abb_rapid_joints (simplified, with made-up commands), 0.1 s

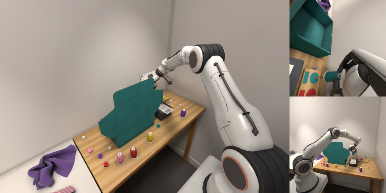R joints 30 52 64 -113 -63 68, 794 -269 144, 37 -19 -91, 46 89 0, 15, tips 24 41 154, 25 90 157, 9 64 89, -14 61 79, -31 59 72. Torso joints 562. Base. Camera 97 321 675, 66 -54 -53, -64 -77 -1
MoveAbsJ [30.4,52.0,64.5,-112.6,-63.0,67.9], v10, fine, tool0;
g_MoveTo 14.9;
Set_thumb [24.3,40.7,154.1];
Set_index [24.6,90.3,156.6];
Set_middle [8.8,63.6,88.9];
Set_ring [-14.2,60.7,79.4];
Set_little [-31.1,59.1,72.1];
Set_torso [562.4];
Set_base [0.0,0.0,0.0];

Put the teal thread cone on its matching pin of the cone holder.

MoveAbsJ [30.4,53.1,64.7,-112.0,-62.0,66.2], v80, fine, tool0;
g_MoveTo 0.3;
Set_thumb [25.0,46.9,152.1];
Set_index [25.6,84.7,154.5];
Set_middle [8.8,63.6,88.8];
Set_ring [-14.6,60.5,79.4];
Set_little [-30.4,58.7,72.5];
Set_base [0.0,0.1,0.0];
